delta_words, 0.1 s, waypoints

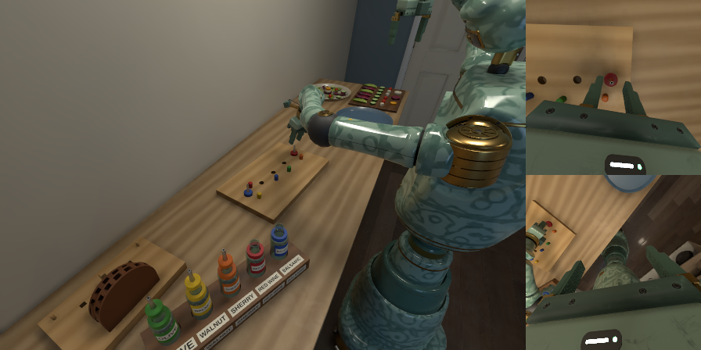R 496 192 1016, 0 100 0, 93 0 36, 110. L 124 554 961, -20 95 24, 76 0 66, 36. Base. Camera 653, -1 61 79, 100 2 0

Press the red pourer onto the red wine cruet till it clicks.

R near 1 ccw 1 L left 1 tipaway 0 B500499500
